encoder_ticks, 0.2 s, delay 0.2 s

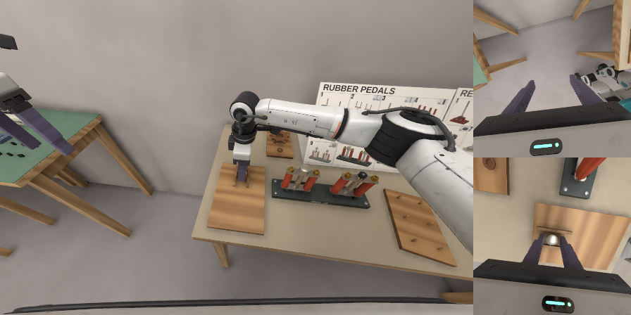R joints 82 14 -89 80 -98 88 -15, 489 -29 36, 0 0 -100, -99 14 0, 42. L joints -34 114 41 91 110 -94 4, 434 453 229, 0 0 -100, -22 -98 0, 92. Torso joints 380. Base. Head -1 48. Camera 149 -1 497, 67 -1 -75, -2 -100 0
2979,2204,1031,2962,936,3044,1877,42,1660,3347,2513,3080,3298,983,2090,92,380,0,0,2048,2037,2597

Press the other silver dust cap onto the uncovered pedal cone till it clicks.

2979,2204,1031,2962,936,3044,1878,2,1660,3347,2513,3080,3298,984,2090,92,380,0,0,2048,2038,2597
